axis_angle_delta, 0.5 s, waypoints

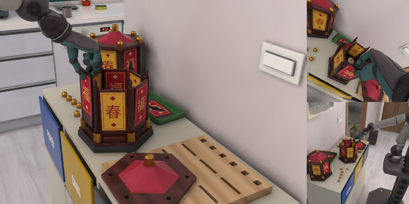R 472 21 1118, 7 4 -100, 100 1 7, 1, tips 15 37 124, 24 53 126, 5 53 125, -10 43 56, -22 42 51. Base. Camera 155 -830 1450, 48 77 -42, 85 -52 2

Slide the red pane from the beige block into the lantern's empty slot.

position: 0.5 0.0 -1.1; rotation: -0.06 -0.92 -0.38 0.1; gripper: 0.0; thumb: 0.2 1.5 -0.5; index: -0.2 -0.8 -0.3; middle: 0.0 -0.7 -0.4; ring: 0.0 0.0 0.0; little: 0.1 0.0 0.1
base: 0.0 0.0 0.0
